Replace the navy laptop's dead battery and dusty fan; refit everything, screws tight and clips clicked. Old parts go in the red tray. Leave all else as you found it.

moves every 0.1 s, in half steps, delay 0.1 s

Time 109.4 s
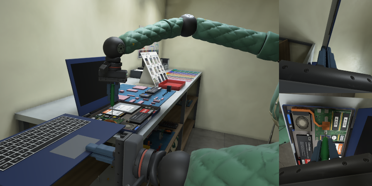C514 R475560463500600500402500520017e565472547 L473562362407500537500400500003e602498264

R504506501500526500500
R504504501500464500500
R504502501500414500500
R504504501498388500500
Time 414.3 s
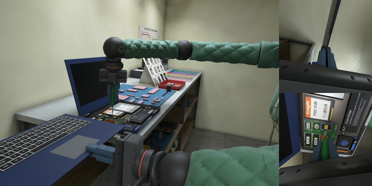C514 R475560463500600500599500490017e564505554 L473562362407500537500400500003e603500264

R504500499498614500500
R504500499498616500500e495520485
R504500499498616500500
R502500498500612500500
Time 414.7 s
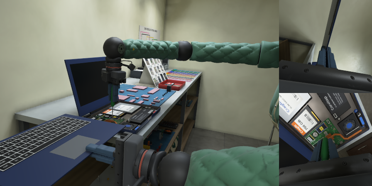C514 R475560463500600500560500420017e564506554 L473562362407500537500400500003e603500264

R502500498500612500500
R502500498500614502500
R502500498498612502500
R502500500498614502500
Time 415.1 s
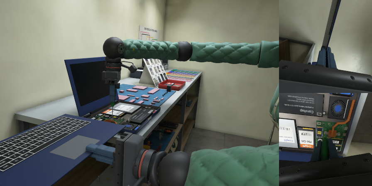C514 R475561463500600501485501401017e564506553 L473562362407500537500400500003e603499264

R502500500498614502500
R502500500500614502500
R502500500500614502500
R502500500500612502500
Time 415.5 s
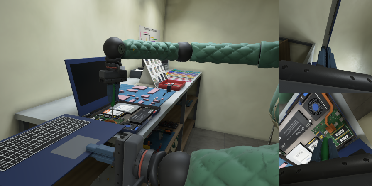C514 R475561463500600500418500442017e564507553 L473562362407500537500400500003e603499264

R502500500498614502500
R502500502498616502500
R502500502500610500500
R502500502500578500500
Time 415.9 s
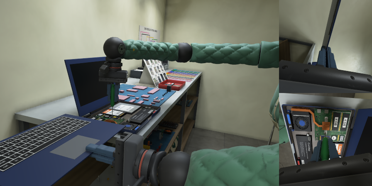C514 R475561463500600500402500520017e564508554 L473562362407500537500400500003e603499264

R502500500500532500500
hold
hold
R502496502
R502492502500494502500
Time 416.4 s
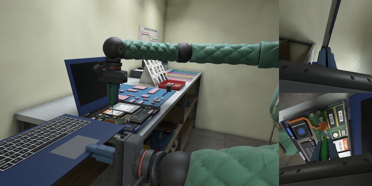C514 R475561463500600500410500543017e564509553 L473562362407500537500400500003e603499264

R504490501500456502500
R504492501500414502500
R504494501500392500500
R504496501500388500500
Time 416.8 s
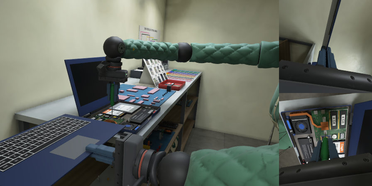C514 R475560463499600500401499514017e564508554 L473562362407500537500400500003e603499264

R504496501500386500500
R504498501500386500500
R504496501500386500500
R504496501500386500500
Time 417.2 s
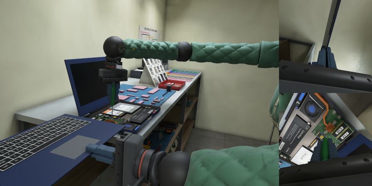C514 R475560463500600500421500438017e564507554 L473562362407500537500400500003e603499264

R504496503500386502500
R504496503500386502500
R504496503500388500500
R504496501500388500500
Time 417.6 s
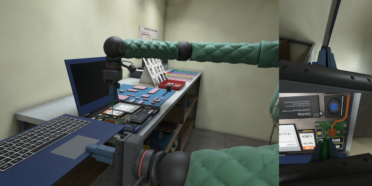C514 R475560463500600500481500402017e564506554 L473562362407500537500400500003e603499264

R504498501500388500500
R502496500500386500500
R502496500500388500500
R502496502500388500500
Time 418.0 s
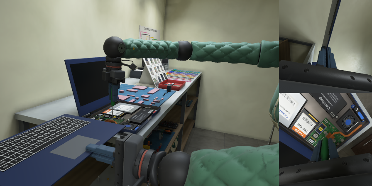C514 R475560463500600500565500424017e564505554 L473562362407500537500400500003e603499264

R504496503500388500500
R504496503500386500500
R502496502500388500500
R502496502500390500500
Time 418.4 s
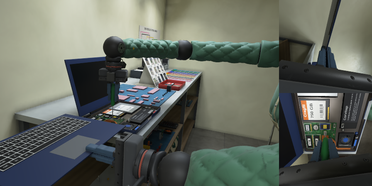C514 R475560463500600500600500496017e564505554 L473562362407500537500400500003e603499264

R502496500500388500500
R502496500500388500500
R502496500500386500500
R502496500500386500500
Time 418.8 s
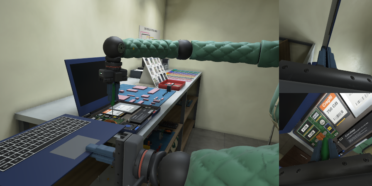C514 R475560463500600501573499568017e564504554 L473562362407500537500400500003e603499264

R502496500500386500500
R502496500500388500500
R502496500500386500500
R502496500500386500500
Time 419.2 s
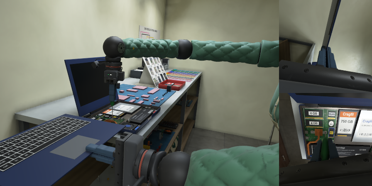C514 R475560463500600501500499600017e564504553 L473562362407500537500400500003e603499264

R502500500500406500500
R504504503500450500500
R504506503500506500500
R504502503500562500500
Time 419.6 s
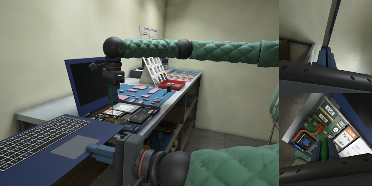C514 R475560463500600500442500581017e564504553 L473562362407500537500400500003e603499264

R504502503500598500500
R504502503500612500500
R504502503500616500500
R504502501500612500500
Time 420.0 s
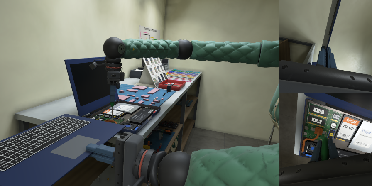C514 R475561463500600500496500600017e564504554 L473562362407500537500400500003e603499264

R504502501500614500500
R504500501500616500500
R504500501498614500500e496520487
R504500501498614500500
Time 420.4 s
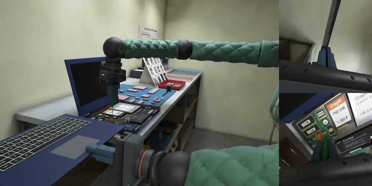C514 R475561463500600501569499572017e564504553 L473562362407500537500400500003e603499264

R504500501498616500500
R504500501500614500500
R504500499500614500500
R504500499500618500500
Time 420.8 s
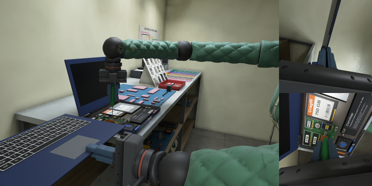C514 R475561463501600500600499501017e564506553 L473562362407500537500400500003e603499264

R504500499498614502500
R504500501498612502500
R504500499498614502500
R504500499500616500500
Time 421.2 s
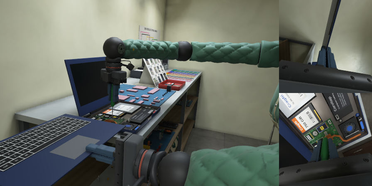C514 R475561463500600500570500428017e564506554 L473562362407500537500400500003e603499264

R502500498500616500500
R502500498498612500500
R502500498498616502500
R502500498500614502500
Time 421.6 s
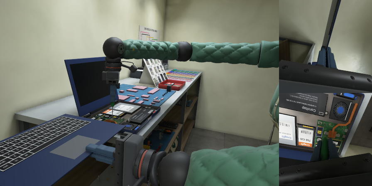C514 R475561463501600500495500400017e564507553 L473562362407500537500400500003e603499264

R502500500500614502500
R502500500498614502500
R502500500498616502500
R502500500500612502500
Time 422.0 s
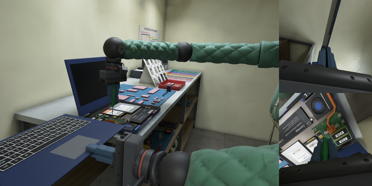C514 R475561463500600500424500435017e564508554 L473562362407500537500400500003e603499264

R502500500500616500500
R502500500500614500500
R502500502500614502500e493518483
R502500502500578502500
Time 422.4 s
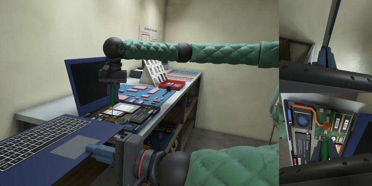C514 R475561462500600500400500509017e564509553 L473562362407500537500400500003e603499264

R502500502498536502500
hold
R502500500500502500500
hold
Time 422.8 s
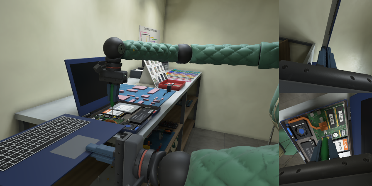C514 R475561463500600500409500542017e564510553 L473562362407500537500400500003e603500264

hold
R504496503
R504492503500498502500
R504492503500466502500
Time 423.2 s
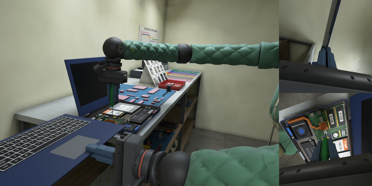C514 R475561462500600501409500542017e564510553 L473562362407500537500400500003e603500264

R504492501500422500500
R504494499500396500500
R502496498500388500500
R504496501500388500500
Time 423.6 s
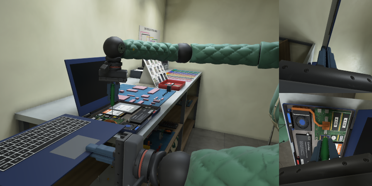C514 R475560463500600500400500497017e564509553 L473562362407500537500400500003e603499264

R504496501500388500500
R504496503500390500500
R504498501500386500500
R504498501500388500500
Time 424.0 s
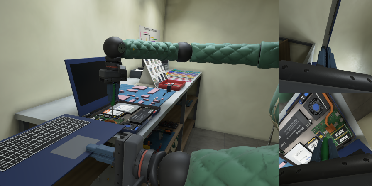C514 R475560462500600500433500426017e564507554 L473562362407500537500400500003e603499264

R504496501500388500500
R504496503498388500500
R504496503498390500500
R504496503500386500500
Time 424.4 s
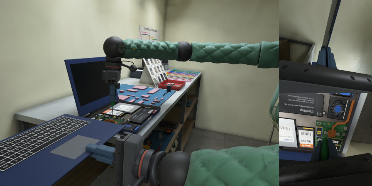C514 R475560462500600500507500400017e564507554 L473562362407500537500400500003e603499264

R502496500500386502500
R502496500500388500500
R504496503500386500500
R504496503500388500500
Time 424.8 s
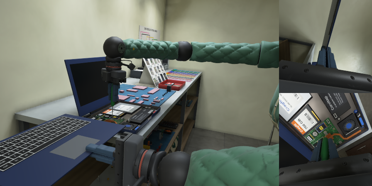C514 R475560463500600500577500436017e564506554 L473562362407500537500400500003e603499264

R502496502500388500500
R502496502500388500500
R502496502500386500500
R502498502500386500500
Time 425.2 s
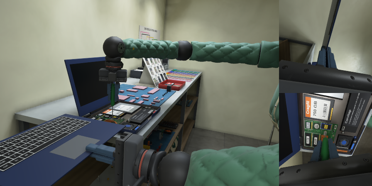C514 R475560463501600500600499501017e564505554 L473562362407500537500400500003e603499264

R502496500500386500500
R502496500500388500500
R502496500500388500500
R502496500500388500500
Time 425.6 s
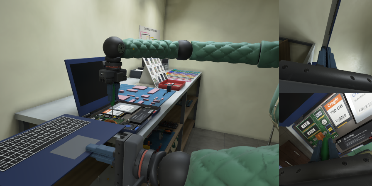C514 R475560463500600501560499580017e564505554 L473562362407500537500400500003e603499264

R502496500500388500500
R502496500500388500500
R502496500500388500500
R502498500500400500500
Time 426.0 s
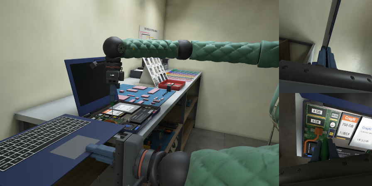C514 R475560463500600501484499599017e564504553 L473562362407500537500400500003e603499264

R504502501500442500500
R504506501500492500500
R504504503500550500500
R502502502500592500500
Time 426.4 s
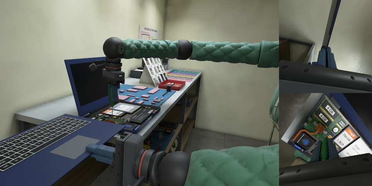C514 R475561463500600501444499583017e564504553 L473562362407500537500400500003e603499264

R504502503500612500500
R504502503500614500500
R504502503500614500500
R504502503500616500500
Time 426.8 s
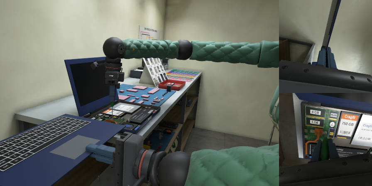C514 R475561463500600501511499599017e564504553 L473562362407500537500400500003e603500264

R504502503500616500500
R504502501500614500500
R504502501500616500500
R506502501500614500500
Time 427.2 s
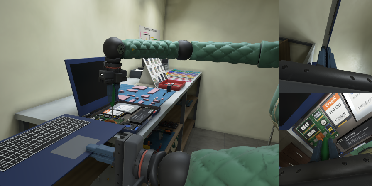C514 R475561463500600501580499560017e564505553 L473562362407500537500400500003e603500264

R506502501498616500500e498522489
R504502501498614500500 Le487504504
R504502501498614500500
R504502499500614500500
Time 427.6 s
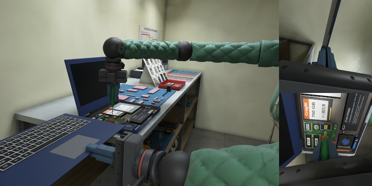C514 R475561463500600500599500483017e564507554 L473562362407500537500400500003e602498264

R504502499500614500500
R504502499500614500500
R504502499498614502500
R504502499498614502500
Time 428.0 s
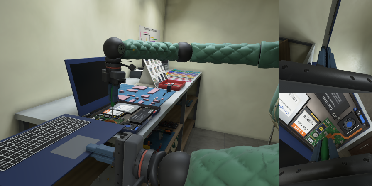C514 R475561463500600501557500418017e564508553 L473562362407500537500400500003e603499264

R502502498498614500500
R502502498498616500500
R502502498500612502500
R502502500500614502500
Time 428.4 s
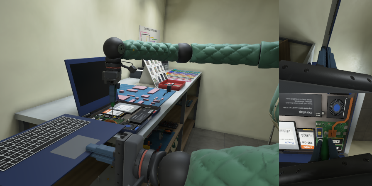C514 R475561463500600500479500402017e564509553 L473562362407500537500400500003e603499264

R502502500498614502500
R502502500498614502500
R502502500500616502500
R500500500500614500500
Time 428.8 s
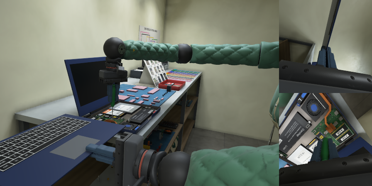C514 R475561463500600500415500448017e564510553 L473562362407500537500400500003e603499264

R500500502498614500500
R502500502500614502500
R504500503500586502500
R504500503500542502500
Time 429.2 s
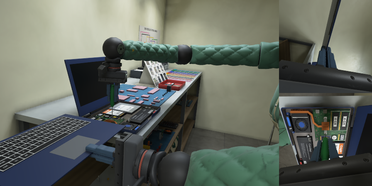C514 R475561462500600500403500525017e564511553 L473562362407500537500400500003e603499264

hold
R502500500500502500500
hold
hold
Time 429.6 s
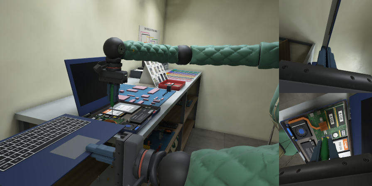C514 R475561463500600500409500542017e564512553 L473562362407500537500400500003e603499264

R504498503
R504494503
R504492503500472500500
R504492501500428500500
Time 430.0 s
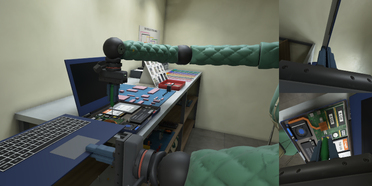C514 R475561463500600500410500543017e564512553 L473562362407500537500400500003e603499264

R504494499500398500500
R504496501500390502500
R504496501500388502500
R504496503500386500500
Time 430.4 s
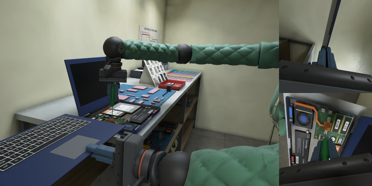C514 R475560462500600500402500482017e564510553 L473562362407500537500400500003e603499264

R502496500500388500500
R502496500500388500500
R504496501500386500500
R504496501500386500500
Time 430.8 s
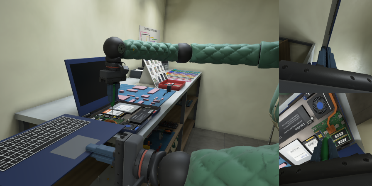C514 R475560463500600500445500417017e564509554 L473562362407500537500400500003e603499264

R504496503498388500500
R504496503498386500500
R504496503500386502500
R504496501500388502500
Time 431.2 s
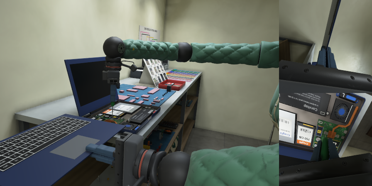C514 R475560463501600499524499403017e564508554 L473562362407500537500400500003e603499264

R504496503500388500500
R502496502500388500500
R502496500500388500500
R502496500500388500500
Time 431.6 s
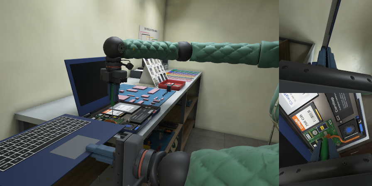C514 R475560463500600500586500450017e564506554 L473562362407500537500400500003e603499264

R502498502500390500500
R502498502500386500500
R504496503500386500500
R504496501500388500500
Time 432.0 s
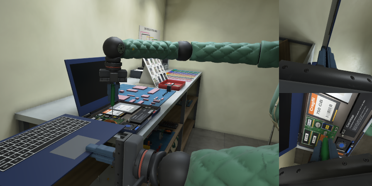C514 R475560463501600500596499528017e564506554 L473562362407500537500400500003e603499264

R502500500500416500500
R502506500500458500500
R502508502
hold
